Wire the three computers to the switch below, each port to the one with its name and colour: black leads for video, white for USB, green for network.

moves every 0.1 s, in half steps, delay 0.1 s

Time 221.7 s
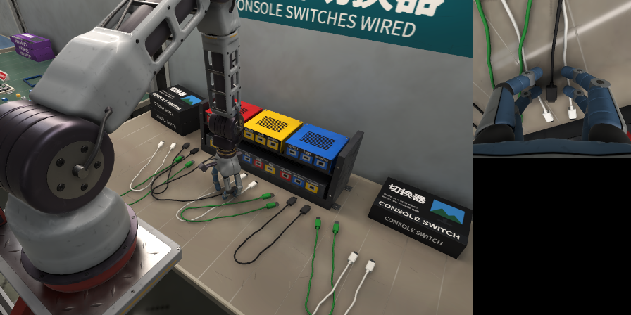C536 R493664434500600500452499588028t519478647i518522646m482526647r482474646e482509416

Rr500501500
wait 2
R503482499
R507464497500498500500
R529454488500490500500
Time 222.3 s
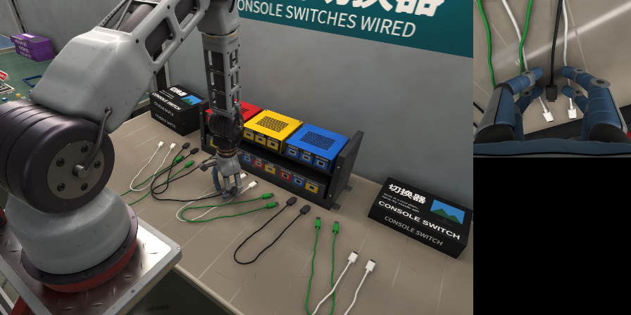C536 R493662434500600500452500588028t519478647i518522646m482525647r482475646e482507416

R556458480498480499500
R578476472498470499500
R590494468500466500500
R594502466500466500500
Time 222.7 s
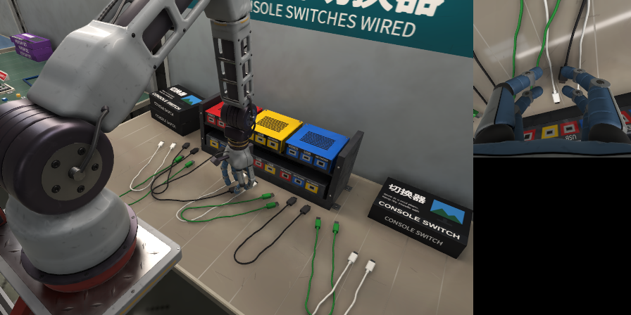C536 R504654430500600500440500580028t519478647i518522647m482525647r482475646e488501408

R592502465500464500500
R594502466500464500500
R594502466498464499500
R589504467498466499500
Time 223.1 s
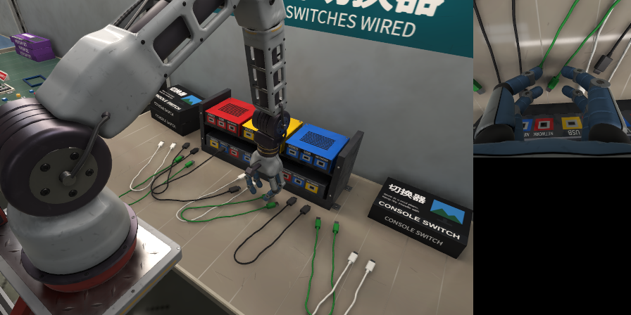C536 R524654422499600500421499561028t519478647i518522647m482525647r482475646e501504399

R580508473501470498500
R555516489501482498500
R528524504
R509518508498498499500
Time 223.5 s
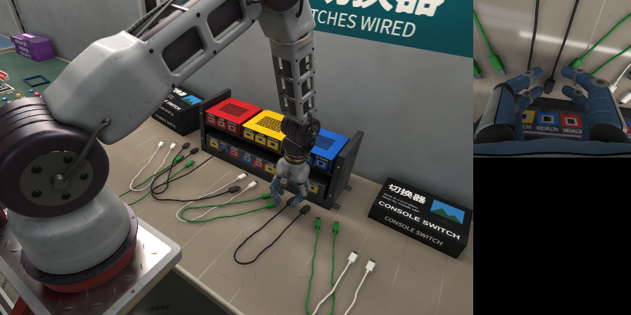C536 R540656416500600501410499544028t519478647i518522647m482525647r482475646e509508392

hold
hold
hold
R500500500
hold
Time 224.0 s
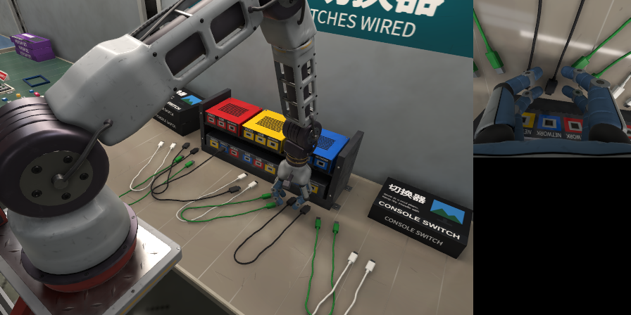C536 R542659417500600500409500542028t519478647i518522647m482525647r482475646e510511393

hold
R500512500500504500500
R500524500500508500500
R501528503500508500500
R499524502500508500500
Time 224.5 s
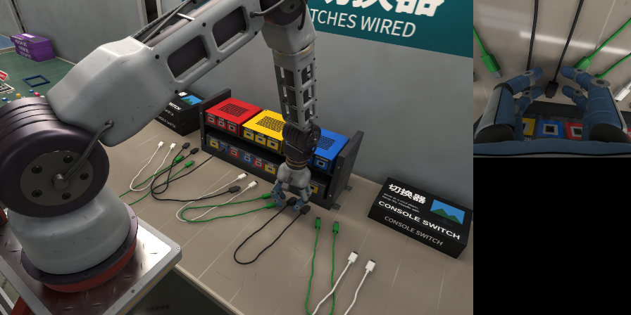C536 R542661417500600500411500545028t519478647i518522647m482525647r482475646e511513394

R499516502
R500506500
hold
Rr500500501
Rm500500501
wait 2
